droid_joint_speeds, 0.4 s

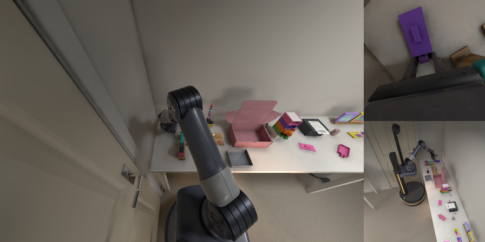R joints -29 59 76 -19 36 62, 562 235 18, 24 -8 -97, -31 -95 0, 40. Torso joints 529. Base. Head 0 49. Camera 20 155 752, 66 0 -75, 0 -100 0

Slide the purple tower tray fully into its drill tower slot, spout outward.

[0.00, 0.00, 0.00, 0.00, 0.01, 0.00, 1.00, 0.000, 0.000, 0.000, 0.000, 0.00, 0.00]
